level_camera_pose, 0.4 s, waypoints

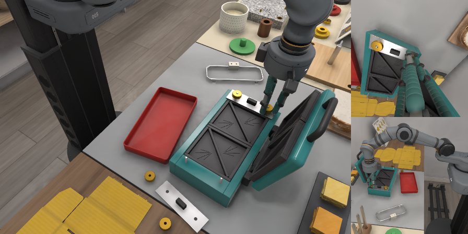R 265 559 511, 0 100 0, 84 0 54, 25. Base. Camera 647, 1 77 64, 100 -1 0
R566640378500600500584500554025 B500500500

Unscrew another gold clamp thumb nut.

R566640378500600500585500553040
